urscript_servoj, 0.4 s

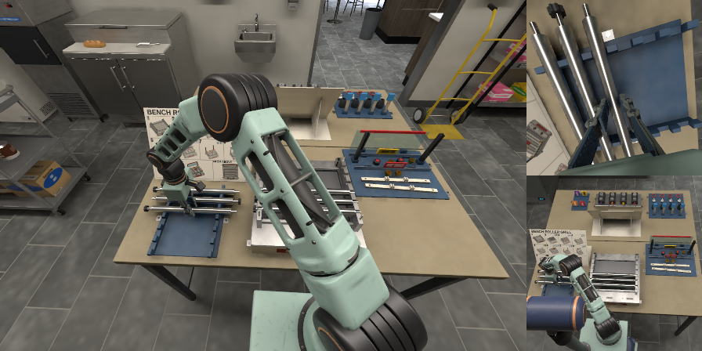R joints -36 54 21 86 -24 45 -25, 396 430 34, 0 0 -100, -100 -1 0, 24. Torso joints 441. Base. Head 3 50. Camera -3 139 715, 64 3 -76, 5 -100 0
servoj([-0.6229, 0.9478, 0.3627, 1.4954, -0.4188, 0.7771, -0.4292])
rq_move(210)
set_torso([0.441])
set_base([0.000, 0.000, 0.0000])
set_head([0.0522, 0.8689])

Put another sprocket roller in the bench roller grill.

servoj([-0.6138, 0.9135, 0.3728, 1.5088, -0.4102, 0.7971, -0.4344])
rq_move(227)
